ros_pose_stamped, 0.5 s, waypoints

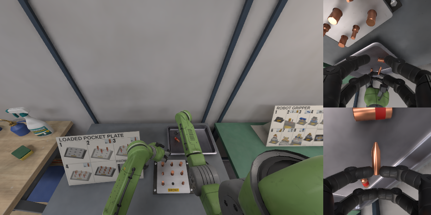R 559 -335 50, 23 -31 -92, 92 38 10, 7, tips 19 -12 130, 18 11 130, -18 6 130, -18 -6 130. L 407 -115 141, 30 -51 -81, 83 55 -4, 21, tips 18 18 147, 18 -19 147, -18 -18 147, -18 18 146. Base. Camera 112 -22 776, 70 -19 -68, -27 -96 0
right_pose: {position: {x: 0.5589, y: -0.3355, z: 0.0498}, orientation: {x: 0.551, y: 0.811, z: -0.065, w: 0.183}}
right_gripper: {position: 0.0066}
right_thumb: {thumb_x: 0.0185, thumb_y: -0.0117, thumb_z: 0.1300}
right_index: {index_x: 0.0184, index_y: 0.0109, index_z: 0.1302}
right_middle: {middle_x: -0.0184, middle_y: 0.0059, middle_z: 0.1296}
right_ring: {ring_x: -0.0184, ring_y: -0.0058, ring_z: 0.1296}
left_pose: {position: {x: 0.4072, y: -0.1155, z: 0.1408}, orientation: {x: 0.446, y: 0.840, z: -0.162, w: 0.263}}
left_gripper: {position: 0.0210}
left_thumb: {thumb_x: 0.0181, thumb_y: 0.0182, thumb_z: 0.1469}
left_index: {index_x: 0.0184, index_y: -0.0188, index_z: 0.1469}
left_middle: {middle_x: -0.0184, middle_y: -0.0184, middle_z: 0.1467}
left_ring: {ring_x: -0.0184, ring_y: 0.0184, ring_z: 0.1464}
base: {forward: 0.0000, left: 0.0000, turn_left: 0.000}

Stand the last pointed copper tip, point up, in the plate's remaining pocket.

right_pose: {position: {x: 0.5692, y: -0.3215, z: 0.0854}, orientation: {x: 0.706, y: 0.683, z: 0.186, w: -0.015}}
right_gripper: {position: 0.0000}
right_thumb: {thumb_x: 0.0185, thumb_y: -0.0051, thumb_z: 0.1265}
right_index: {index_x: 0.0184, index_y: -0.0012, index_z: 0.1231}
right_middle: {middle_x: -0.0184, middle_y: -0.0046, middle_z: 0.1231}
right_ring: {ring_x: -0.0184, ring_y: 0.0047, ring_z: 0.1231}
left_pose: {position: {x: 0.5104, y: -0.1700, z: 0.1802}, orientation: {x: 0.409, y: 0.850, z: -0.214, w: 0.255}}
left_gripper: {position: 0.0218}
left_index: {index_x: 0.0184, index_y: -0.0187, index_z: 0.1470}
left_middle: {middle_x: -0.0184, middle_y: -0.0182, middle_z: 0.1469}
left_ring: {ring_x: -0.0184, ring_y: 0.0182, ring_z: 0.1464}
base: {forward: -0.0003, left: -0.0001, turn_left: 0.000}
